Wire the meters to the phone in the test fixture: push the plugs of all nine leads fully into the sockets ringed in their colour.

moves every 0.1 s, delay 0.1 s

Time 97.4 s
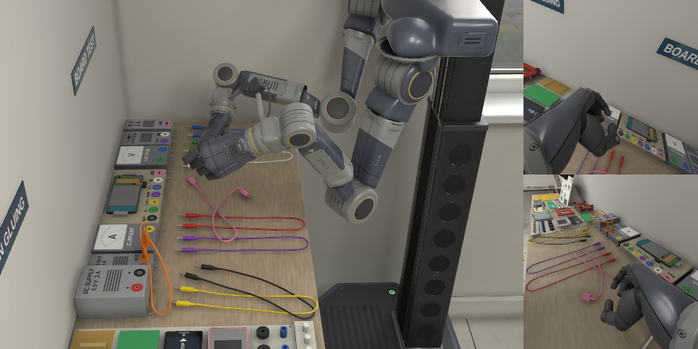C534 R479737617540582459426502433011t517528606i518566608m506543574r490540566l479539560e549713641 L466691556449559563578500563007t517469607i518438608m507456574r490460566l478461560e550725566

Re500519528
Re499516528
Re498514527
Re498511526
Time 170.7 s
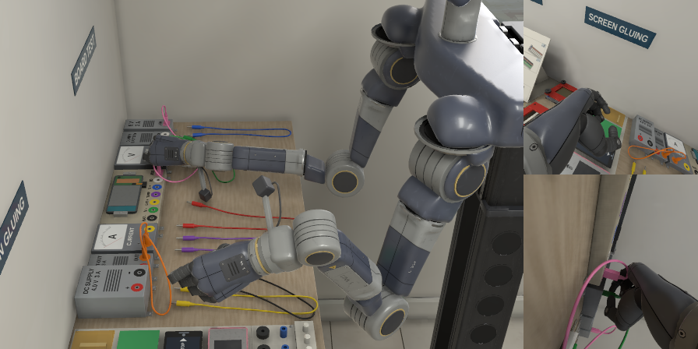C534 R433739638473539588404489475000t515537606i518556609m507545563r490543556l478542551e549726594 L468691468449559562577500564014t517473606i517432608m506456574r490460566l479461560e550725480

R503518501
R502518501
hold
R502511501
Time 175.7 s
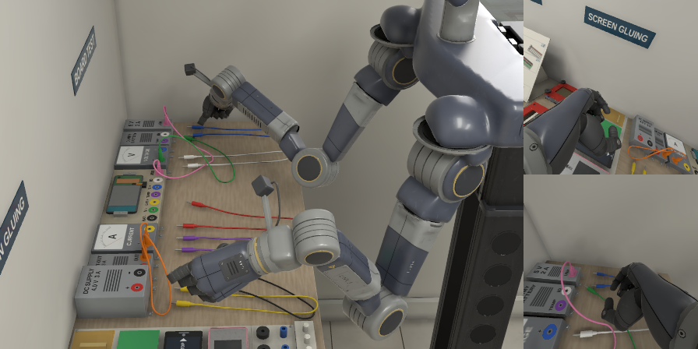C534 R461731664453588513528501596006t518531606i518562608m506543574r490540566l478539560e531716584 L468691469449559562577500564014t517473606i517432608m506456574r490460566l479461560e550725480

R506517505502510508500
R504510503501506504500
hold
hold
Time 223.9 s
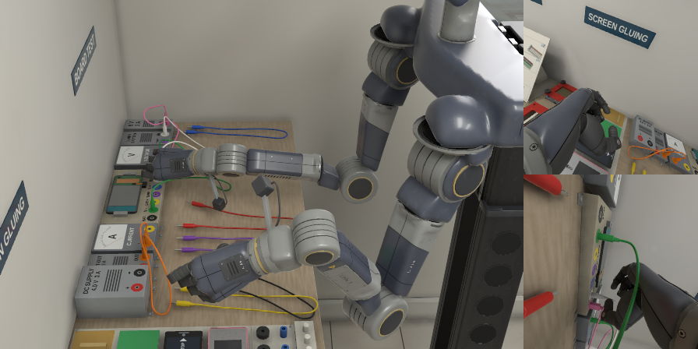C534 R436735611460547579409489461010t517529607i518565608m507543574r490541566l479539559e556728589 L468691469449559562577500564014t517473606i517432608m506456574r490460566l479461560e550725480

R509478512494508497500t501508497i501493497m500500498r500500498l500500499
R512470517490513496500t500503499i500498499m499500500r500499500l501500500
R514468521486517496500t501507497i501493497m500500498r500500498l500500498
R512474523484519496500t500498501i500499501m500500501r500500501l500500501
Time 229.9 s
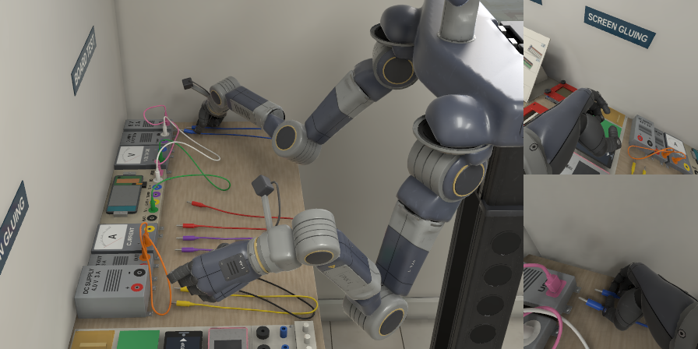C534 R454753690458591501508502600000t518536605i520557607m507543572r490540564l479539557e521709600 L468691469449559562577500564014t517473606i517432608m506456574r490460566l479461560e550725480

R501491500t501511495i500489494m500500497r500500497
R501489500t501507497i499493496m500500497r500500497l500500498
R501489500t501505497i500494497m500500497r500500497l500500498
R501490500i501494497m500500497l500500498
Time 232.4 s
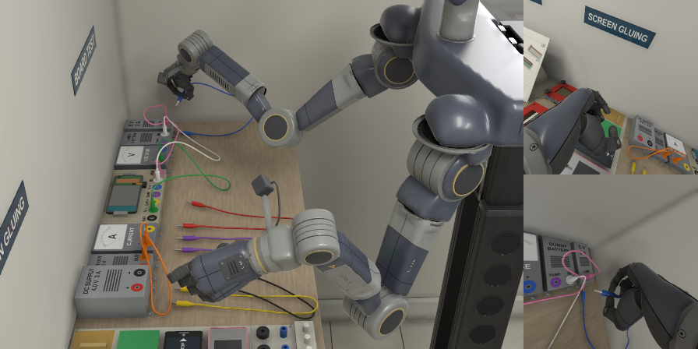C534 R446717672520593531424495565000t517536606i520556608m507545563r490543556l478542551e514701596 L468691469449559562577500564014t517473606i517432608m506456574r490460566l479461560e551725480

R492497472515481492500
R492498472516480493500
R492498473516480495500
R493497474516481496500
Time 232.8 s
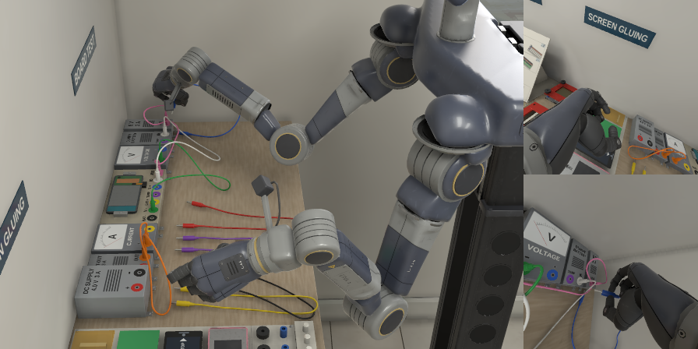C534 R441715660518580557408493539000t517536606i520556608m507545563r490543556l478542551e521709591 L468691469449559562577500564014t517473606i517432608m506456574r490460566l479461560e551725480

R494499475517481497500
R493504478517480499500
R493510484517480500500t502510495i500491495
R493520492517481501500
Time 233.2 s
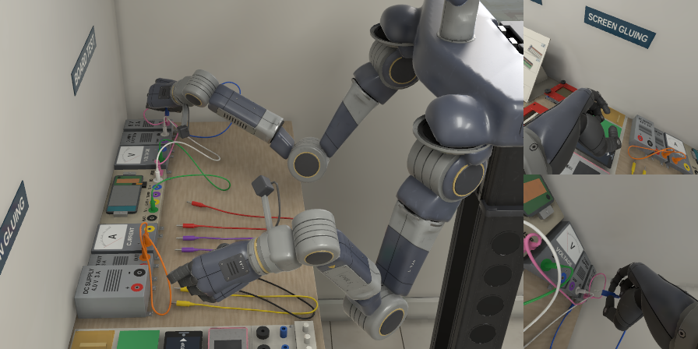C534 R437715651500562579401490507000t517536606i520556608m507545563r490543556l478542551e532718590 L468691469449559562577500564014t517473606i517432608m506456574r490460566l479461560e551725480

R493529499516482502500
R495529503513485503500t502511494i502490494
R497523504509488503500t502512494
R498513502505493502500t502512493i503488493
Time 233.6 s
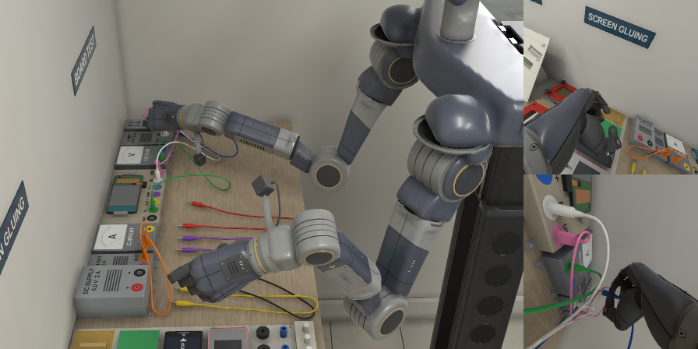C534 R434725650480545587402489483000t518536606i519556608m507545563r490543556l478542551e542723593 L468691469449559562577500564014t517473606i517432608m506456574r490460566l479461560e551725480

R500506502502497501500
hold
R501500500500499500500
hold
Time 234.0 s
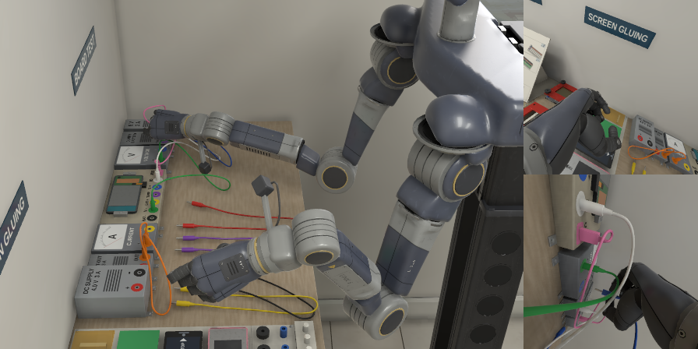C534 R433729651473540588404489476000t518536606i518556608m507545563r490543556l478542551e545725595 L468691469449559562577500564014t517473606i517432608m506456574r490460566l479461560e551725480

hold
hold
hold
hold
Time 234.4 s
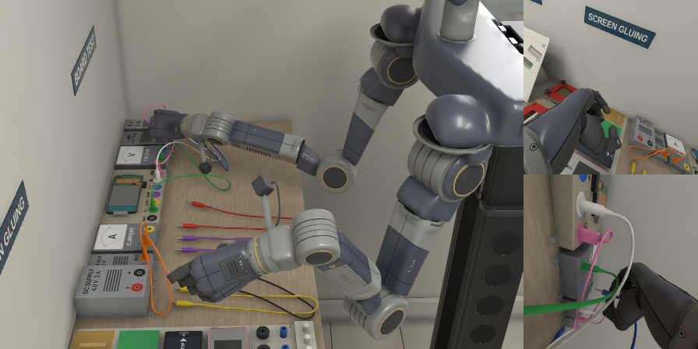C534 R433729651473540588404489475000t518536606i519556608m507545563r490543556l478542551e545725595 L468691469449559562577500564014t517473606i517432608m506456574r490460566l479461560e551725480

hold
hold
R501504500500500498500
R501508500500500495500
R500510500499500493500
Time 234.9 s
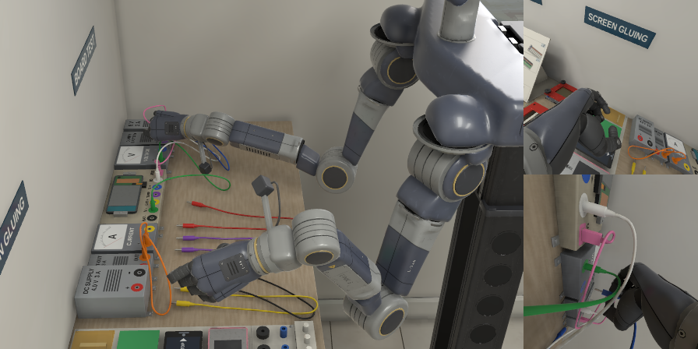C534 R433730651474541588404491475000t518536606i519556608m507545563r490543556l478542551e545725595 L468691469449559562577500564014t517473606i517432608m506456574r490460566l479461560e551725480

R500509500499500494500
R501507500499500496500t501513493i503487492
R502505500500500497500
R501504500500500498500
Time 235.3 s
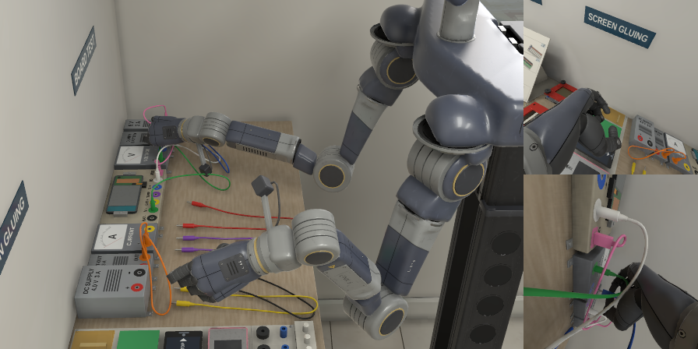C534 R432734651477544587403498475000t518536606i519556608m507545563r490543556l478542551e543724595 L468691469449559562577500564014t517473606i517432608m506456574r490460566l479461560e551725480

R501504500e498499496
R502503499
R503501498
R501501500
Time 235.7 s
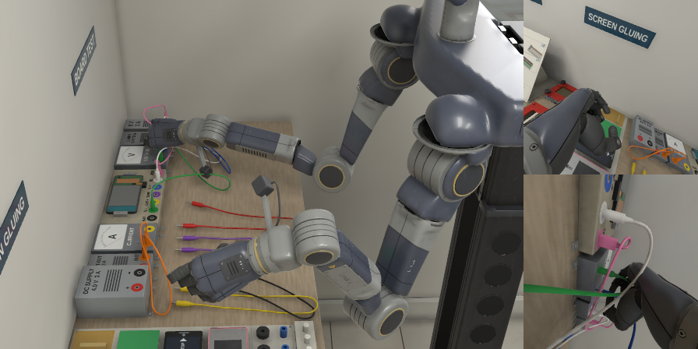C534 R433735650477544587403499475000t517536606i518556608m507545563r490543556l478542551e543724594 L468691469449559562577500564014t517473606i517432608m506456574r490460566l479461560e551725480

R498502502
R500502502t502514493
R503503500
Ri503486491
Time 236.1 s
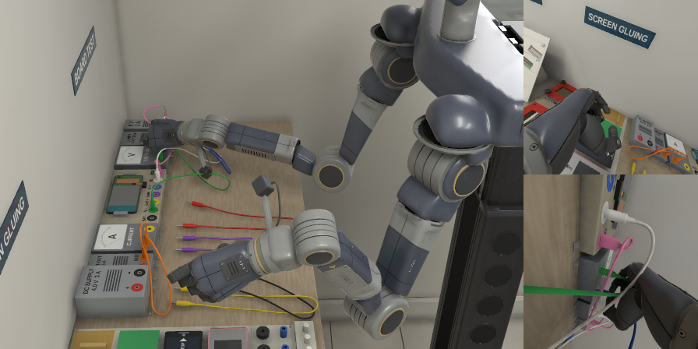C534 R432736651477544587403499475000t517537606i518557609m507545563r490543556l478542551e543724594 L468691469449559562577500564014t517473606i517432608m506456574r490460566l479461560e551725480

R502501500t502514492
R501501500
hold
hold
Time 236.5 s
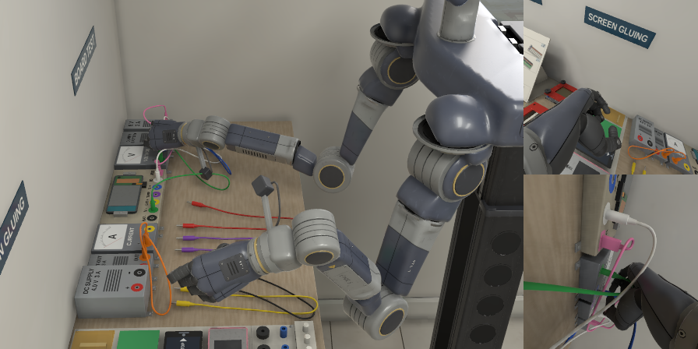C534 R432737651477544587403499475000t517537606i519557609m507545563r490543556l478542551e543724594 L468691469449559562577500564014t517473606i517432608m506456574r490460566l479461560e551725480

hold
R502501500t503520488i504480486
R502502500t503523485i505478483
R502504500t504523484i506477482
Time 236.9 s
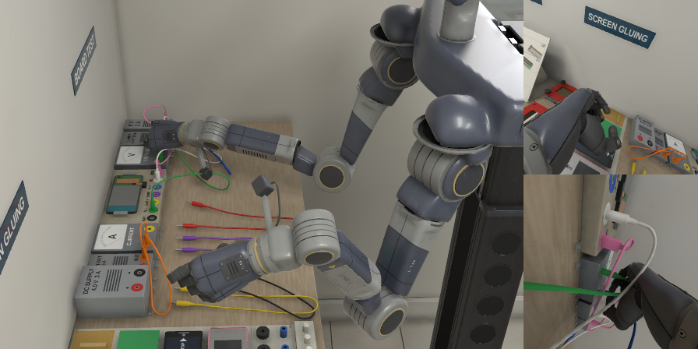C534 R432737651477544587403499475000t517537606i519557609m507545563r490543556l478542551e543724594 L468691469449559562577500564014t517473606i517432608m506456574r490460566l479461560e551725480

R502507501t504523484
R502509501
R502510501
R503512500
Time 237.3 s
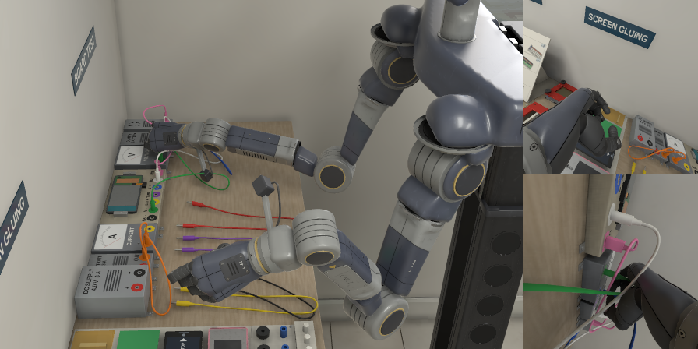C534 R433738651477543587403499475000t516537606i518557609m507545563r490543556l478542551e543724594 L468691468449559562577500564014t517473606i517432608m506456574r490460566l479461560e551725480

R503514501
R503516501
R503518501
R503518502
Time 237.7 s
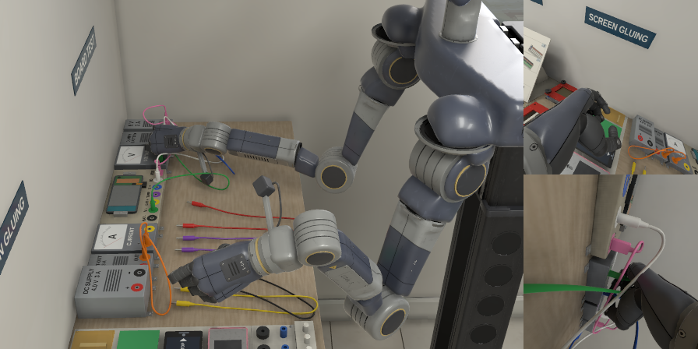C534 R433740651477543587403498475000t516537606i518557609m507545563r490543556l478542551e544724594 L468691468449559562577500564014t517473606i517432608m506456574r490460566l479461560e551725480

R503520501
hold
R503517502
R501510501
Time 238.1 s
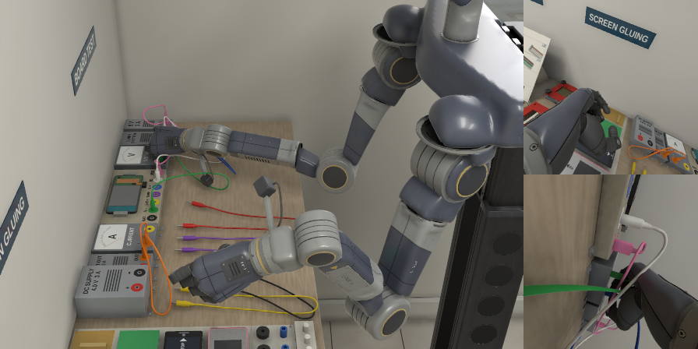C534 R433741650476543587403497475000t513538605i518557609m507545563r490543556l478542551e544724594 L468691468449559562577500564014t517473606i517432608m506456574r490460566l479461560e551725480

R500503501
R500502501
hold
hold
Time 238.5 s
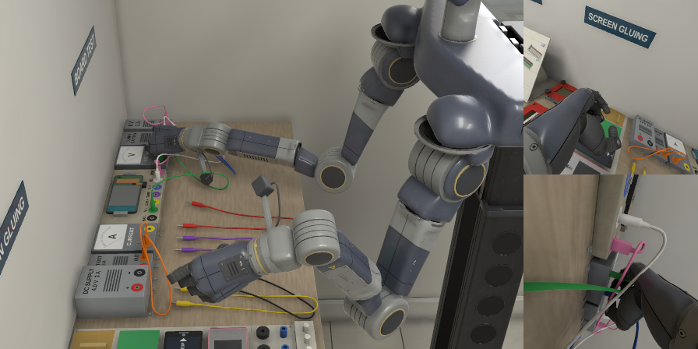C534 R433740651477544587403499475000t514537605i518557609m507545563r490543556l478542551e544724594 L468691469449559562577500564014t517473606i517432608m506456574r490460566l479461560e550725480

R501501501i506477482
R501500499t505516490i504483487m500500503r500499502l500499501
R502496494t503503498i501497495m500499506r500499504l501497503
R504491487t503493501i500507498m500501508r500497507l501498507
R505482484t502491501i499508498m500499509r500498507
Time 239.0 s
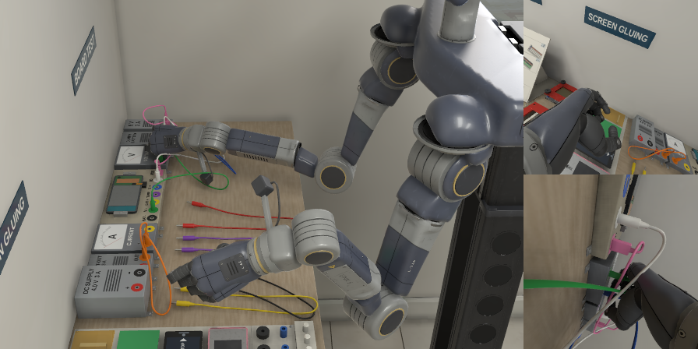C534 R433740650478544587403500476000t516537606i518558609m507544567r490542559l479539553e545725594 L467691469449559562577500564014t517473606i517432608m506456574r490460566l479461560e550725480

R505476485t501491501i499508500r500499505l500500504
R503481492t500496500i499503500
R501488497t499500500i500500501r500500502l500500501
Rt500501500r500500501
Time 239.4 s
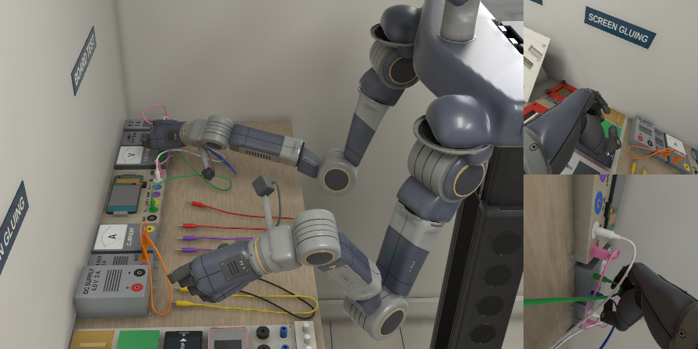C534 R434732644477544587403499475011t518528607i517566607m507543574r490540565l478539559e545725593 L468691468449559562577500564014t517473606i517432608m506456574r490460566l479461560e551725480

hold
hold
hold
R505491502496505500500t500503500i500497500
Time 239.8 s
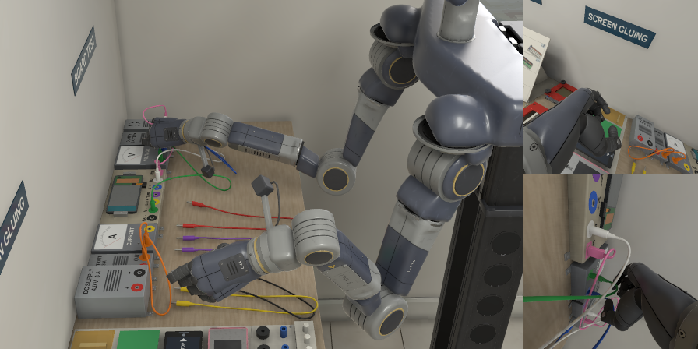C534 R434731644478544587403500475010t518529607i518565608m507543575r490540566l478539559e545725593 L468691469449559562577500564014t517473606i517432608m506456574r490460566l479461560e551725480

R508483505492511499500t500504498i501495498m500500499r500500499
R510479507488516499500t500502500i500498500m500501500r500500501
R511479510486520500500t500504498i501495498m500500499r500500499
R510483511485522501500t500500501i500501501m499500500r500500501
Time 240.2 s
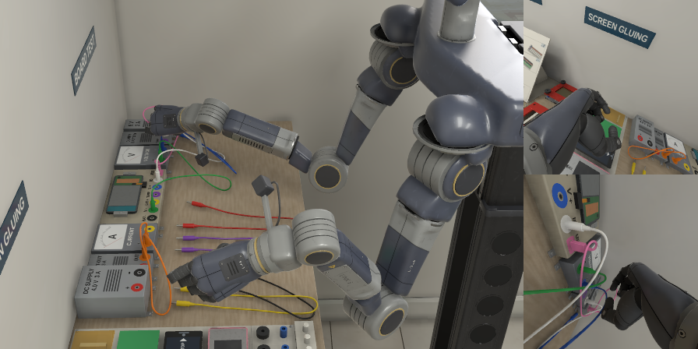C534 R438725647493556583400498493005t518532606i518562608m507543574r490540566l478539559e539722591 L468691469449559562577500564014t517473606i517432608m506456574r490460566l479461560e551725480

R507489510484522502500
R506493511484522502500t500498501
R506494512484522503500
R505496511484522504500
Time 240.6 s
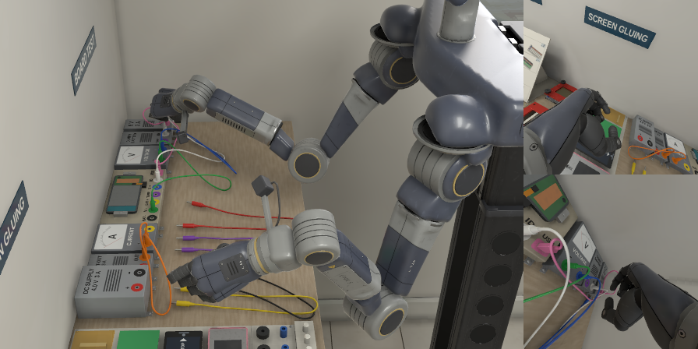C534 R442721651517574565404498527006t518532606i518562608m506543574r490540567l478539559e527714589 L468691469449559562577500564014t517473606i517432608m506456574r490460566l479461560e551725480

R505497511485522504500
R505497512486522506500
R506498512486522508500
R507499512487522510500e486485502
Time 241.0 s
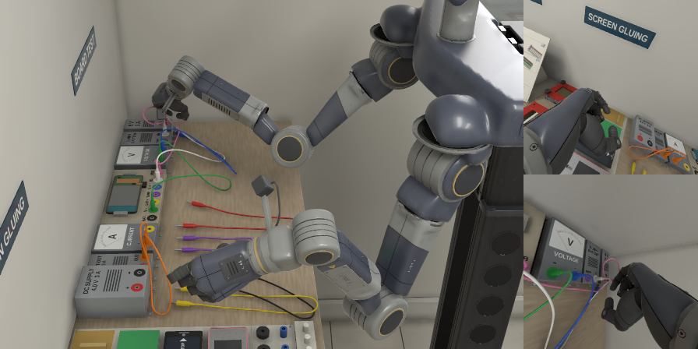C534 R444721655528589535421500561006t518532606i518562608m506543574r490540567l478539559e516704591 L468691469449559562577500564014t517473606i517432608m506456574r490460566l479461560e551725480

R507498511489522511500
R507498510490522511500
R508498511490522512500
R508499511491521513500
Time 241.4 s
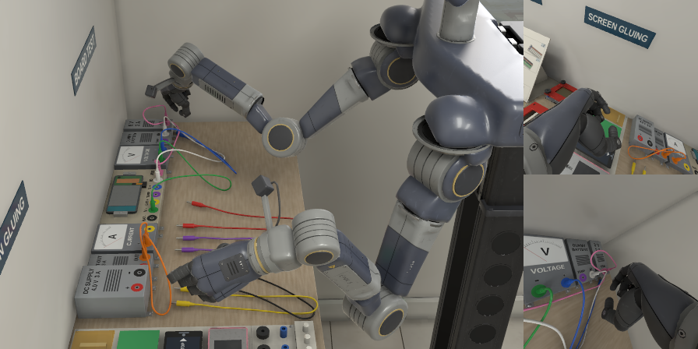C534 R447721658521597515442500582006t518532606i518562608m506543574r490540567l478539559e513700591 L468691469449559562577500564014t517473606i517432608m506456574r490460566l479461560e550725480

R508499510493521514500
R508500510496522515500
R509501509498522516500
R509501508499522516500
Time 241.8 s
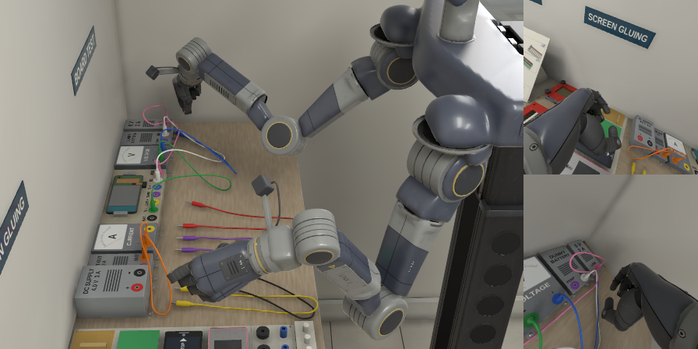C534 R449721662501600502472499596006t518532606i518562608m506543574r490540567l478539559e513700592 L468691469449559562577500564014t517473606i517432608m506456574r490460566l479461560e550725480

R509502508499522516500
R509503509499522516500
R509505509499522516500
R509507508500521516500
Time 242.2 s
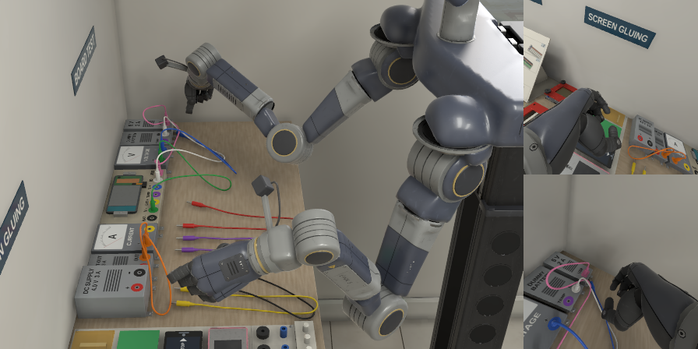C534 R452722666475597505510498600006t518532606i518562608m506543574r490540567l478539559e517705589 L468691469449559562577500564014t517473606i517432608m506456574r490460566l479461560e550725480

R509511508501521516500
R509517509502522516500e511510493
R508523509503522515500
R507524507503518513500
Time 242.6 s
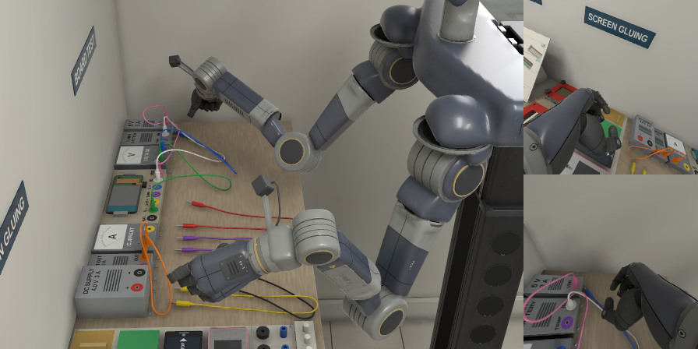C534 R455730671457588519541501591006t518532606i518562608m506543574r490540567l478539559e522709586 L468691469449559562577500564014t517473606i517432608m506456574r490460566l479461560e550725480

R506522505504514510500
R505516503503510506500
R503509502502506504500
R502504502501503502500
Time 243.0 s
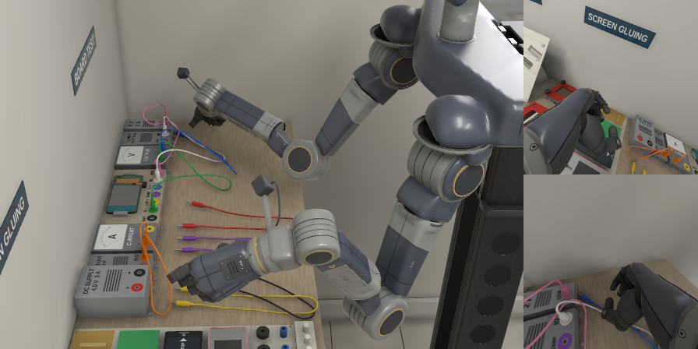C534 R456737673451582530555502584006t518532606i518562608m506543574r490540567l478539559e526713586 L468691469449559562577500564014t517473606i517432608m506456574r490460566l479461560e550725480

hold
R501499500
hold
R500499501t500499500i500501500
R495502508499497498500
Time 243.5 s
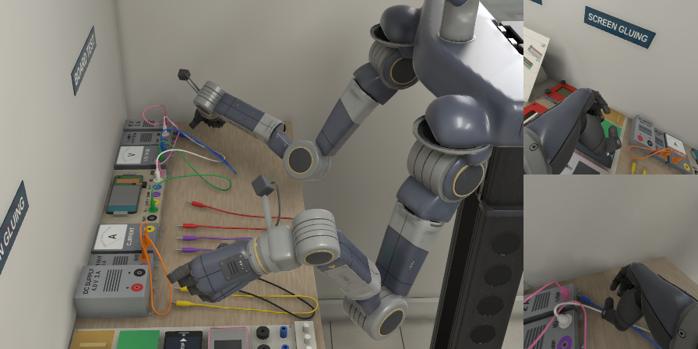C534 R456737673451582531556502583006t518532606i518563608m506543574r490540567l478539559e526713586 L468691469449559562577500564014t517473606i517432608m506456574r490460566l479461560e550725480

R489505517497494495500t500499500
R483509525495491492500
R479511530495489490500
R484516525496491492500
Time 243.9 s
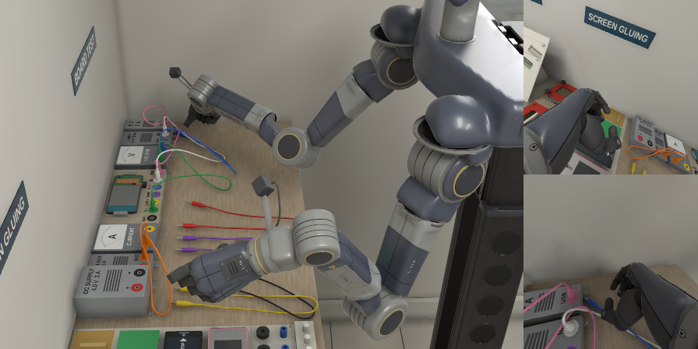C534 R450740681456587521547502588007t518531606i518563608m506543574r490540567l478539559e520708592 L468691469449559562577500564014t517473606i517432608m506456574r490460566l479461560e550725480

R491520514498494496500
R493516499499497498500
R493508489
R493503484
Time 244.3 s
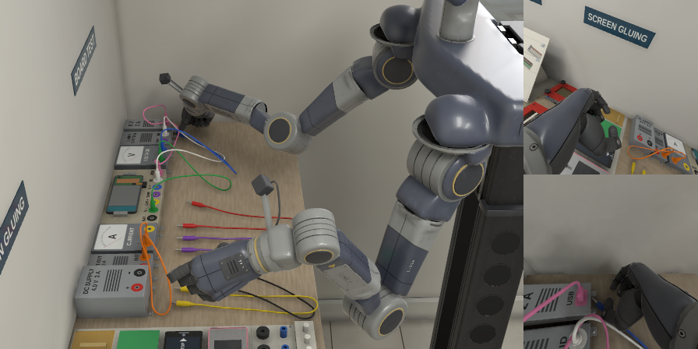C534 R445748685461591515540502592007t518531606i518563608m506543574r490540567l478539559e516704601 L468691469449559562577500564014t517473606i517432608m506456574r490460566l479461560e550725480

R493502485
R496504491
R499507497
R501508500
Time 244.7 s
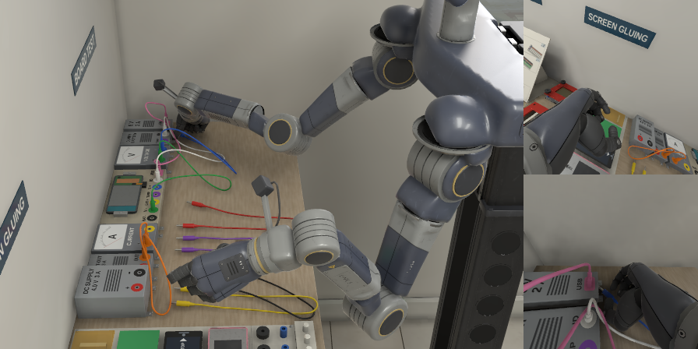C534 R443750680461591515540502592007t518531606i518563608m506543574r490540567l478539559e516704600 L468691469449559562577500564014t517473606i517432608m506456574r490460566l479461560e550725480

R502506500500501501500
R503502502500506500500
R505500504500511500500
R506499506500514500500
